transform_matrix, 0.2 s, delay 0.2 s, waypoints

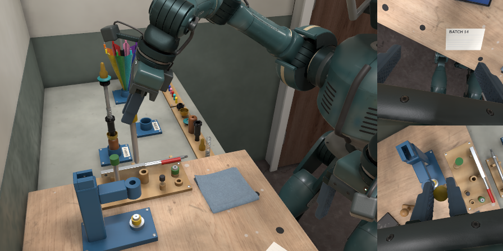R 615 -175 1089, 37 -20 -91, -47 -88 1, 20. L 443 224 1030, 0 0 -100, 0 -100 0, 110. Base. Camera 824 343 1440, -46 -68 -57, -83 55 1
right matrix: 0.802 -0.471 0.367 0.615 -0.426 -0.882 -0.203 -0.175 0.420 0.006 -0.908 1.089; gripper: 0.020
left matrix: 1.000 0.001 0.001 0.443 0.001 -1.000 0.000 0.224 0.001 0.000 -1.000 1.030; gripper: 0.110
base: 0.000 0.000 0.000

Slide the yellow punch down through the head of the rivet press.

right matrix: 0.784 -0.502 0.365 0.643 -0.456 -0.865 -0.209 -0.132 0.420 -0.003 -0.907 1.084; gripper: 0.010
left matrix: 1.000 0.001 0.001 0.443 0.001 -1.000 -0.001 0.224 0.001 0.001 -1.000 1.030
